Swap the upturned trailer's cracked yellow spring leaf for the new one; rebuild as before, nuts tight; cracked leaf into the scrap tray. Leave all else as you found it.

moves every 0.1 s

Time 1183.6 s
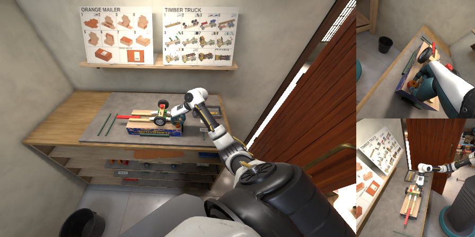C546 R501644376500600500400500505007t516531623i516562625m506544570r490540562l479539556e557617309 E467546

Rm500500497r500500497l500500498
hold
Ri501490497m500500497r500501497l500501498
hold
R500495499m500500497l500501498
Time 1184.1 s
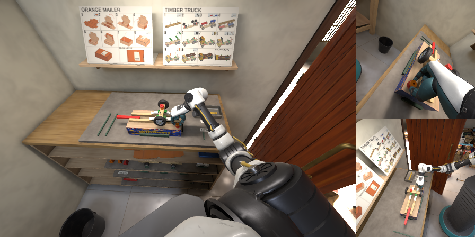C546 R501644376500600500400500505007t516531623i515563625m507544565r490541558l479540553e557617309 E467546

R500488499
R500478499t500509498m500501498r500501499l500501499
R499467499
R497461499
R494459501r499501499
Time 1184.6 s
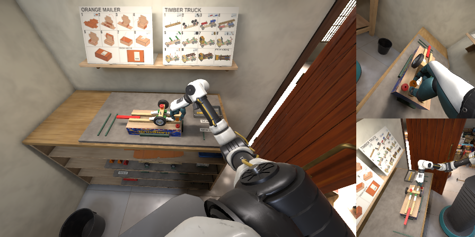C546 R501631377500600500400500505007t515531624i515563625m507545563r490542557l478541551e558614312 E467546

R487466503
R476475507
R466485511
R458493514
R458497514
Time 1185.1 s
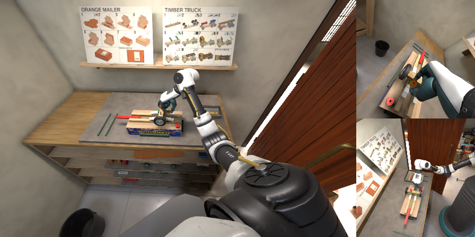C546 R487623382500600500400500505007t515531624i515563625m507545563r490542556l478541551e540611318 E467546

R462499511
R473500508
R483502504
R492502502
hold
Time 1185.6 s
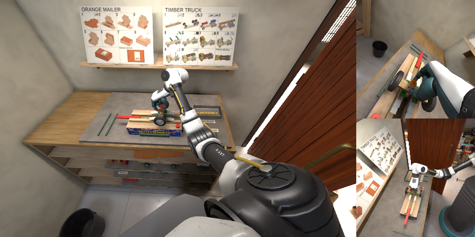C546 R477624386500600500400500505007t515531624i515563625m507545563r490542556l478541551e525608320 E467546

R498499499
hold
hold
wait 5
R501499499
R502500499
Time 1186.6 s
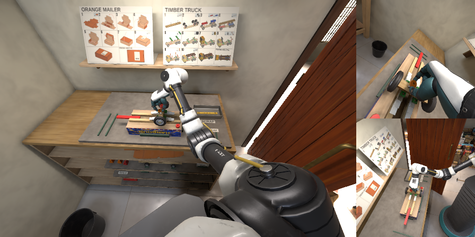C546 R477624386500600500400500505007t515531624i515563625m507545563r490542556l478541551e525608320 E467546

R503501499
R502501499
R501502499
R500502499
R500503498
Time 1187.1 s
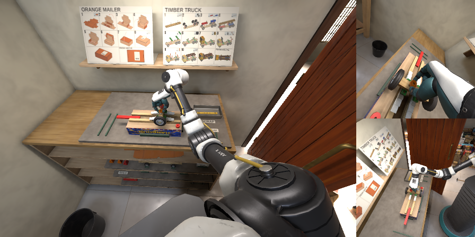C546 R477626386500600500400500505007t515531624i515563625m507545563r490542556l478541551e526609319 E467546

R500503498
R500503498
R500504499
R500504498
R500504498
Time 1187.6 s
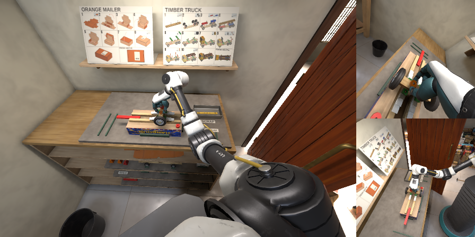C546 R478628386500600500400500505007t515532624i515563625m507545563r490542556l478541551e526610319 E467546

R500503498
R500504499t499505499i501494499r500501500
R500503498t499502499i501496499m500500501r500500501
Rm500500502r500500502l501500501
Rm500500503l501499502
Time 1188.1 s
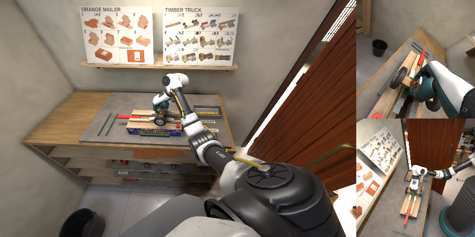C546 R478631386500600500400500505008t514531624i516563625m507545563r490542557l478541551e527610318 E467546

Rt500503500r500500502
hold
Rt500502500i500497500
Rt500501500i500499500
Rt500499500i500501500r500500499
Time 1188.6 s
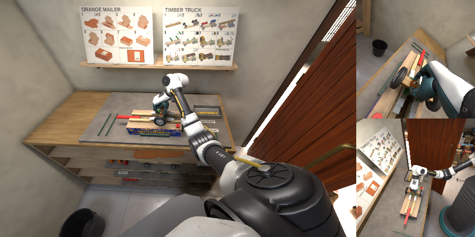C546 R478631386500600500400500505009t514531624i515564625m507545566r490542559l479540553e527610318 E467546

Rt500497499i500502499
R499498499m500500499
R499498499i500501500
Rt500499500
Ri500501501m500499504r500500502l500500502
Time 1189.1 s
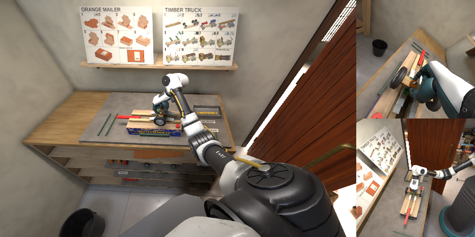C546 R478631386500600500400500505012t514528623i515566625m507545565r490542558l479540553e526610318 E467546

R500497498t501498501i500501500m500500506r500498503l500499504
R500490498i500501500m500499506r500498504
R500483499m499500505r500498504l500499504
R501473499m499499503l500500502
R504469497t500496500i499505500m500500502r500500502l501500502
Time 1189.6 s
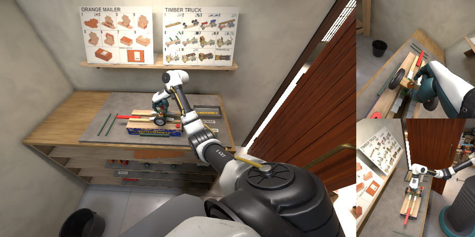C546 R478625386500600500400500505015t515526624i516568625m506543573r490539564l478539558e526609319 E467546

R512474493r500500502
R522483489t500496500i500503500
R533491485m500500501r500501501
R541496483
R542503483
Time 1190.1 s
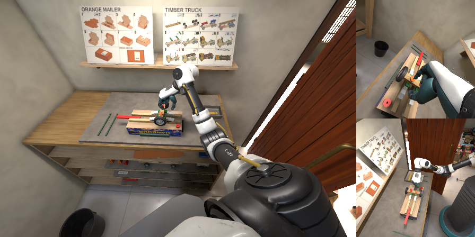C546 R490618381500600501400500505021t515521624i515572625m507543574r490540566l479539559e541609320 E467546

R537510484
R526521487
R516531491499501500500
R507539495
R502541498
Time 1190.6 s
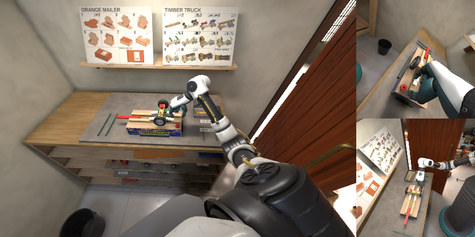C546 R502630376500600500400500506021t515521624i515572625m507543574r490540566l479539559e559613313 E467546

R499534499
R499523499
R500511499
hold
hold
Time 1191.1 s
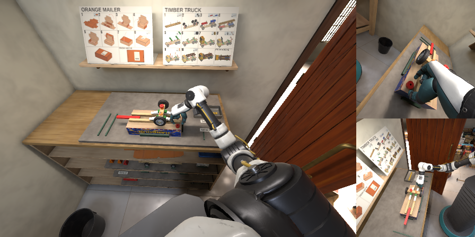C546 R502641376500600499400500506021t515521624i515572625m507543574r490540566l479539559e558616309 E467546

hold
hold
R497504498
R496510498
R496514498
R498512499t500506500i499494500
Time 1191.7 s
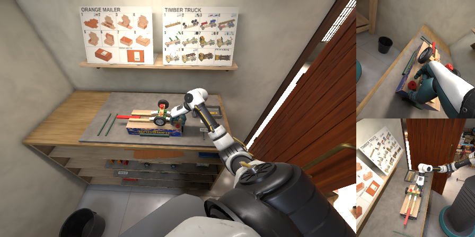C546 R501645376500600499400500506021t515521624i515572625m507543574r490540566l479539559e557618308 E467546

R499507499t500502500i500498500
R500502499t501506499i501494499m500500498r500500499l500500499
Rt500504500i500495500m499500500r500500501l500500501
hold
Ri500497501m500500501r500500501
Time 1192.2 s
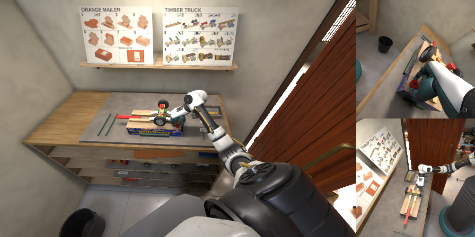C546 R501647376500600500400500506011t515528624i515565626m506543574r490540567l479539560e556618308 E467546

Rt500499500i500499500
Rt500504499i500495498m500500499r500500499l500500499
Rt501508498i501491497m500500497r500500497l500500497
Rt501511497i501490497l501500497
Rm500500497r500500497l501500497
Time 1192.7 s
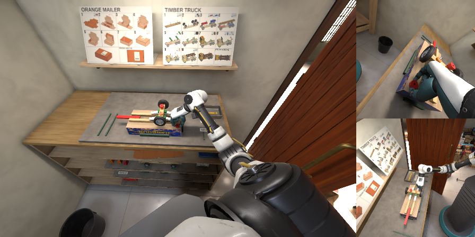C546 R501647376500600500400500506010t515528624i515563625m506543571r490540564l479539557e556618308 E467546

Rt501511497m500500497r500500497l501501497
Rt501510498m500500497r500500497
Ri502490497m500500497r500500497l500500498
Rm500500497r500500497l500500498
hold
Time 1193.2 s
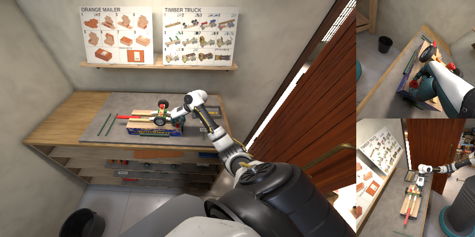C546 R501647376500600500400500506009t515529624i516563625m506543567r490540559l479540554e556618308 E467546

Rm500500497r500501497l500501498
hold
R499495499
R499488499m500501498r499501499l500501499
R500477499
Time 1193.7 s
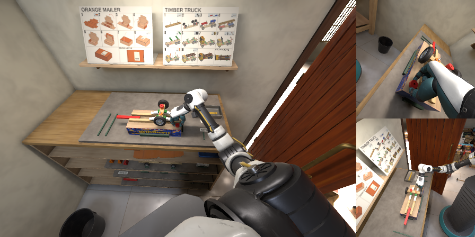C546 R501645376500600500400500506010t515529624i516563625m506544564r490541557l479541552e556618308 E467546

R500465498
R498457499501499500500m500501500r500502499
R496455500
R488459503500497500500
R478468507499494500500
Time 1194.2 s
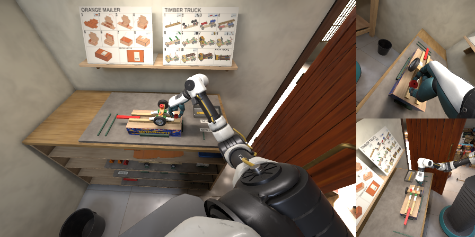C546 R499627377500600501400500504010t515529624i516563625m506545563r490543556l478542551e555612315 E467546

R467479512499491500500
R459489515500489500500
R457495515500488499500
R461498512500489499500
R471499509501492500500
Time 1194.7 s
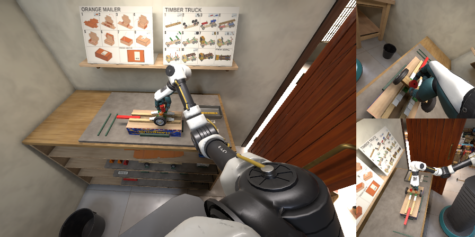C546 R480622384500600499401500485010t515529624i516563625m506545563r490543556l478542551e529605322 E467546

R482502505501495500500
R492502502
hold
R499499498
hold
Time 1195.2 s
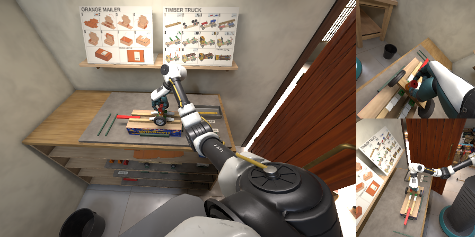C546 R477623385500600500402500482010t515529624i516563625m506545563r490543556l478542551e523603323 E467546

hold
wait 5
R500499499
R501501499
R501502499
R501503499
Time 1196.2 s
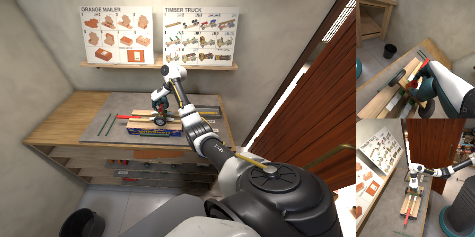C546 R477624385500600500402500482010t515529624i516563625m506545563r490543556l478542551e523603323 E467546

R500502499
R500503498
R499503498
R499503498
R499502499t502511497
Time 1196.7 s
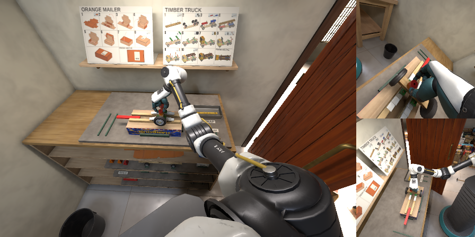C546 R477626385501600500402500482010t515529624i516563625m506545563r490543556l478542551e523604323 E467546

hold
hold
hold
R499499498501523500500t502512497i501489497
R499499498501546500500t502514496i502487496
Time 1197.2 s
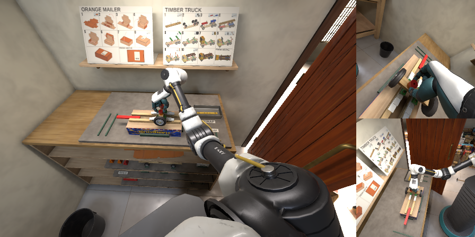C546 R477627386501600500400501501010t516529624i516563625m506545563r490543556l478542551e524606321 E467546

R499499497501559501500t501515496
R499499498500560501500
R499499499500561501500i501487496
R499499499500560500500
R499499499500560500500
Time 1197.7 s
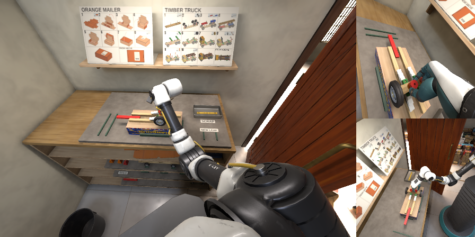C546 R477627386499600500447500585010t515529624i515563625m506545563r490543556l478542551e517620305 E467546

R500499499500561499500
R500499499500561499500
R500499498500562499500
R500499498500562499500
R500499498500561499500t503512497i502489497
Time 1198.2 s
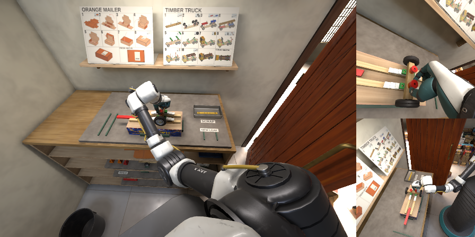C546 R478627386499600500547501589010t515530624i515563625m506545563r490543556l478542551e498615299 E467546

R499499498500560498500t501504499i501496499
R500498498500557499500t500499500i500501500
R500498498500524499500t500497500i500503500
R500499499500481499500t500496500i500502500
R500499498500451500500
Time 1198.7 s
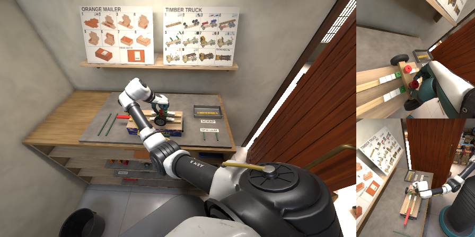C546 R478627386500600500573500568015t515526624i515567625m506545563r490543556l478542551e493606303 E467546

R500497497501441500500i500502500m500499503r500499502l500499501
R500497498501439500500m500499505l500498504
R499498499501439500500m500499505
R499498500501439500500m500499505r500500502l501499504
R499498500500439500500m500500505r500497504l501499504
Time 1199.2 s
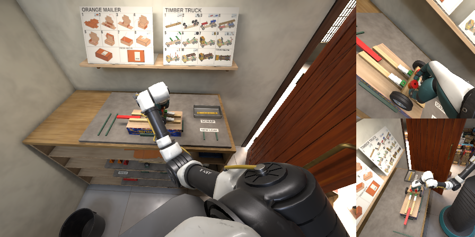C546 R477627386500600500490500599016t515525624i515569625m507544569r490542558l478540555e506619299 E467546

R499498499500439500500m500500505r500498506l501500504
R499498498500441500500m500500502r500499505l500500502
R499498497500441500500m500500502l500500501
R500498498500439500500r500500502l500500501
R500498498499439500500t500503501i499496500
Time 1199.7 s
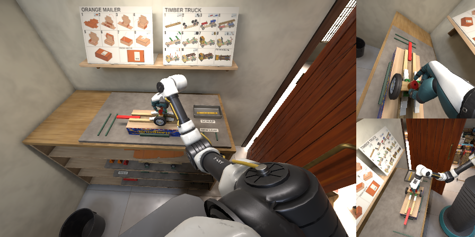C546 R477627386501600501406501533016t515525624i515569625m507543574r490540565l478539559e524616312 E467546

R500498498499439501500t500499500
R500497498499468501500t500498500i500495500
R500497499500512501500t500503499i500498499
R500499498500547500500t501510498i501494498m500500498r500500499l501500498
R500498498500559500500t501515497i502489497m500500497r500500497l501500497
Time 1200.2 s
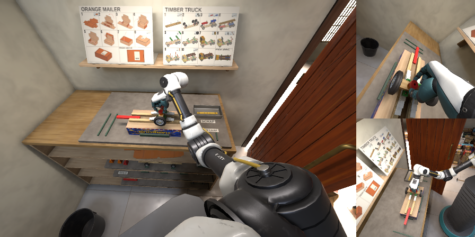C546 R477627385500600500405500532011t514528624i515563625m507544573r490540565l479539559e526612316 E467546

R500497499500561501500t502516496i502488496m500500497
R500498499500561500500i502487496m500500497r500500497l501500497
R499498499500560500500i502486496m500500497r500500497
R500498499500560499500m500500497l500500498
R500498499500562499500t504514497m500500497r500500497l500500498
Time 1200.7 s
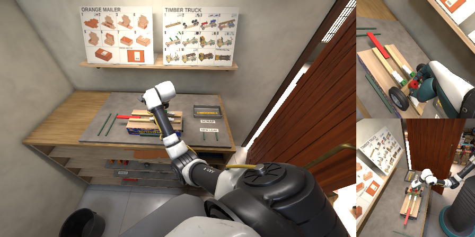C546 R477627386499600499477500597009t514529624i516563625m507544568r490540560l479539555e511620301 E467546

R500498498500562499500m500500497l500500498
R500498498500562499500
R499498498500561499500t503514496i502486495m500500497r500501498l500501498
R499498498500560498500t501507498i501493498m500500499r500500499l500500499
R499498498500560499500t499500500i500499500m500500501r500500501l500500501
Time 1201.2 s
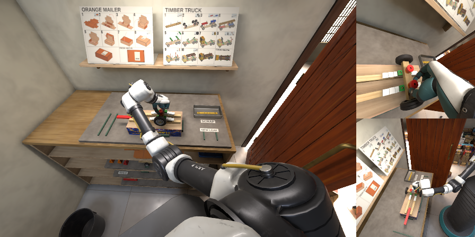C546 R478627386499600500565501576009t514529624i516563625m507544564r491540558l479540552e494610301 E467546

R499497498500539499500t500498500i500502500
R500498498500497499500t501496500i500504500
R500498498500461499500
R500498497500443500500m500500501
R500497498501440500500i500501500m500500504r500500502l500500502
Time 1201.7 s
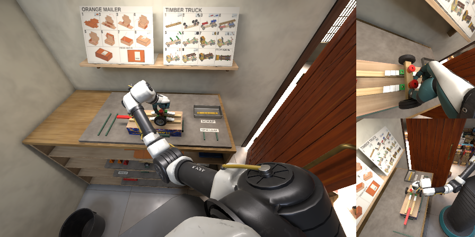C546 R478627386499600500547501588016t514525624i516568625m507544567r491540559l479540554e496612300 E467546

R500498499501440500500m500500506
R499499500501439499500r500500502
R499498500500439500500i499501500r500500502l500500502
R499498499500439500500m499500502
R499497498500440500500r500500502l500500502
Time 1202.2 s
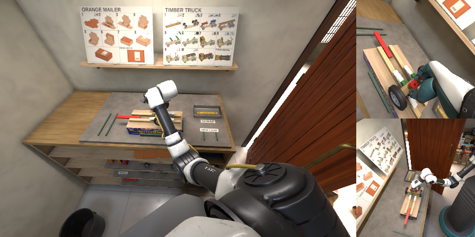C546 R477627386500600500449500586016t514525624i515569625m506544573r491540563l478540557e512620302 E467546

R499498498500440500500r500500502
R499498498500440500500m500500501l500500502
R500498498499440501500t500504500i500495500r499500502l501499502
R500498498499439501500
R500497498499446501500t500499500i500495500
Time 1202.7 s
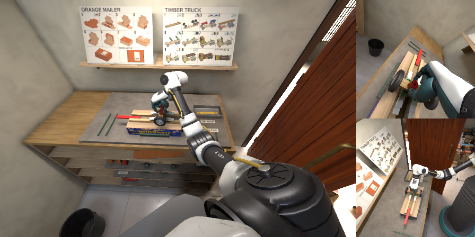C546 R477627386501600501401501511013t515526624i515566625m506543574r490540565l479539560e525611318 E467546

R499497498500466501500t500502500i500498500
Rt501507498i501494498m500500499r500501499l500501499
Rt501514497i502489497m500500497r500500497l501500497
Rt501516496i502488496l501500497
R500498498t501516496i502487496m500500497r500500497l501500497
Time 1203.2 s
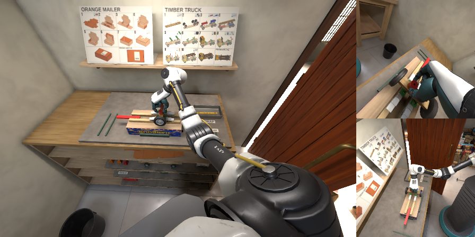C546 R477627385499600501402500482010t515527624i516562625m506544571r490540563l479539557e523605322 E467546

R500498499499517499500t501513497i501490497m500500497r500500497l501500497
R500499499499539499500t501508499i501495499m500500497
R500499498500555500500t501507499m500500497r500501497l500500498
R500498498501560500500m500500497l500501498
R500499499501560500500t503509498i500493498m500500497r500501498
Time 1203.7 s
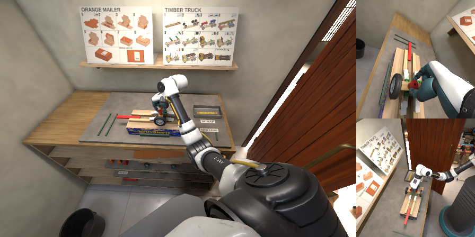C546 R477627386500600500415500553010t514528624i516563625m506544566r490540559l479540553e524616312 E467546

R500499500500559500500t504510498i501490497m500500497r500501498l500501498
R500499499500559500500t503512497i501489496m500501498
R500499499500560499500t503513496i502487496m500501498r500501499l500501499
R500499498500561499500t503515496i502486496r500501499l500501499
R500498498500561498500
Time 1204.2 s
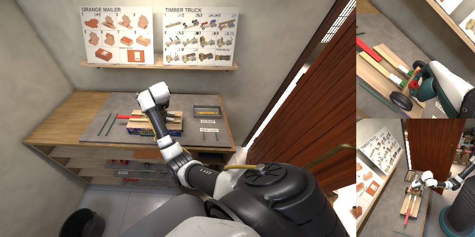C546 R477627386498600500500500600010t515529624i516563625m507545563r490542557l478541551e506619299 E467546

R500499498500562498500i502486495r499501499
R500499498500561498500t503513496i502486495
R500499498500561499500t502506498i501493498
R500498497500559499500t500499500i500501500r501500500
Rt500498500i500503500
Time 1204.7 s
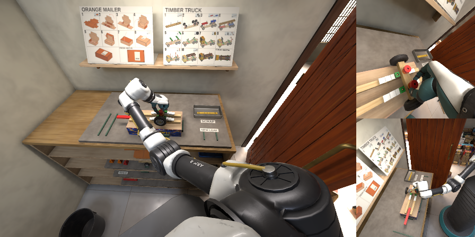C546 R478627386500600500585500553012t515528624i516565625m507545563r490542556l478542551e492606304 E467546

R500498498500493499500t500496500i500504500
R500498499500458500500
R500498498500442500500i500502500m500500501r500499501l500500501
R500497498501439500500m500499505r499499502l500499501
R500498499501439500500i499501500m500500506r499499506l501498505
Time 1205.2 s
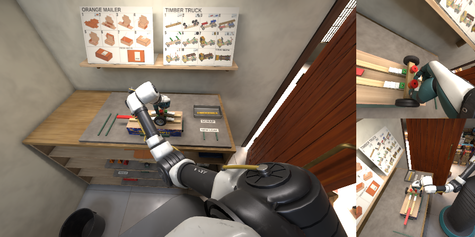C546 R478627386500600500537500593016t514525624i516568625m507544565r491541557l478541552e498615298 E467546

R499499500501439500500m500500506l500499504
R499499500500438500500m500500506l500499502
R499498499500439500500m500499504r500500502l500500502
R499497498500440500500m500500503r500500502
R499498497500441500500r500500502
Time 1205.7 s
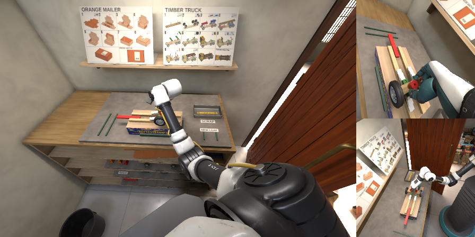C546 R477627386501600500439500579017t514524624i515569625m507543573r490541563l478540557e517620305 E467546

R499498497500440500500r500500502l500500502
R500498498499440501500t500504500i500496500r500499502l501499503
R500498498499439501500
R500497499499457501500i500496500r500500501
R500497499500499501500t501500500i500499500
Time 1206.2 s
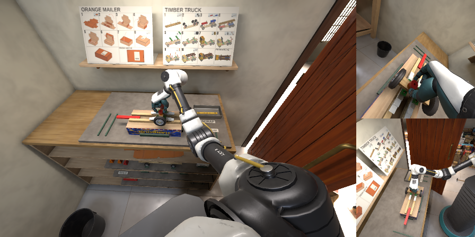C546 R477627385500600500400500494013t515526624i515565625m507544574r490540566l479539560e525608320 E467546

R500498499500538500500t501505499i501496499r500500499l500500499
R500499497500557500500t500511497i501491497m500500497r500500497l500500497
R500498498500560500500t501515496i502487496l501500497
R499498499500560500500m500500497r500500497l501501497
R499498499500560500500t503514497i502487496m500500497r500500497l501501497
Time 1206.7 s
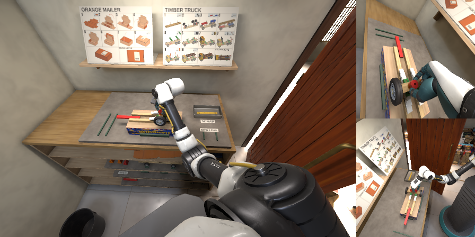C546 R477627386500600500428500570009t514529624i516563625m507544571r490540563l479539557e520619307 E467546

R500498499500560500500m500500497r500500497
R500498499500561500500m500500497r500500497l500500498
R500498498500562499500t504514496m500500497r500501497l500500498
R500498498500562499500
R500498498500561499500m500500497r500501498l500501498
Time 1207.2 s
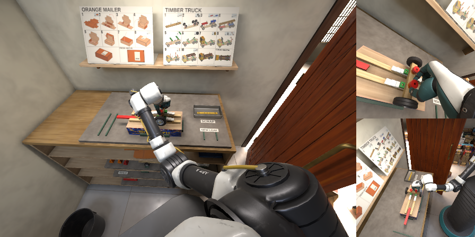C546 R478627386499600500523501597009t515529624i516563625m507544566r490541558l479540553e500617298 E467546

R499498498500562499500t502509498i501491498m500500499
R499497498500561499500t500502500i500498500m500500501r500500501l500500501
R499497498500550498500t499498500i500501500
R500498498500511499500t500497500i500503500
R500498499500470499500
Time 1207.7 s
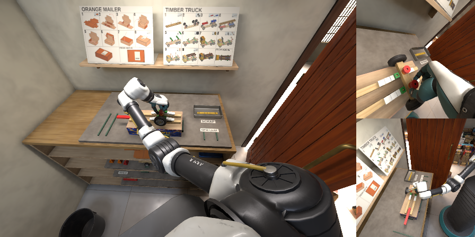C546 R478627386499600500581500558013t514527624i515566625m507544566r490541559l479540553e492605304 E467546

R500498498500447500500
R500497498500440500500t500498500m500500502r500500502l500500502
R500498498500439500500i500501500m500499505r500499504l500499504
R499498499501439499500m500500502r500499504
R499498500501439500500t501499500i500501500m499500502r500500504
